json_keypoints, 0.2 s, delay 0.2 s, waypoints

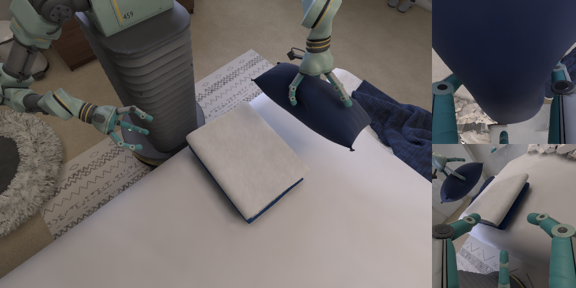R 388 -220 161, 74 58 -35, 10 -60 -79, 92, tips 0 -54 147, 46 26 146, -47 27 146. L 671 252 243, 42 -3 -91, -38 90 -21, 142, tips 0 86 145, 52 -35 147, -96 -55 129. Camera 796 -296 778, -32 33 -89, 66 75 4
{"right": {"points": [299.3, -289.3, 203.4, 382.3, -186.3, 205.5, 393.3, -253.7, 117.3], "thumb": [0.0, -53.8, 146.5], "index": [46.5, 26.4, 146.5], "middle": [-46.8, 27.1, 146.1]}, "left": {"points": [620.7, 255.2, 352.1, 640.1, 324.5, 226.5, 702.5, 178.8, 260.3], "thumb": [0.0, 86.0, 145.1], "index": [52.3, -34.7, 146.7], "middle": [-95.7, -55.3, 128.8]}}

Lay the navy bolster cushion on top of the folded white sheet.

{"right": {"points": [299.7, -289.3, 204.1, 382.6, -186.2, 205.8, 393.2, -253.7, 117.5], "thumb": [0.0, -53.2, 146.6], "index": [46.2, 25.4, 146.5], "middle": [-46.5, 26.8, 146.1]}, "left": {"points": [617.0, 231.4, 355.0, 636.5, 300.8, 229.4, 698.8, 155.0, 263.1], "thumb": [0.0, 79.4, 147.8], "index": [42.5, -24.3, 146.9], "middle": [-96.0, -55.4, 128.5]}}
